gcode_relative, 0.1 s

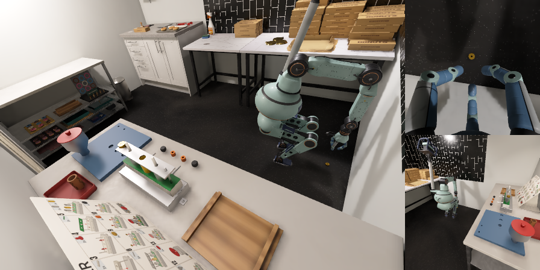R 344 -6 217, -12 0 -99, 49 87 -6, 40, tips 0 -28 146, 24 14 147, -25 14 147. Base. Camera 22 -1305 1397, -43 63 -65, 89 43 -17

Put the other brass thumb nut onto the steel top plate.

G91 G1 X-0.5 Y-0.8 Z-19.5 A0.0 B0.0 C0.0 S40.3
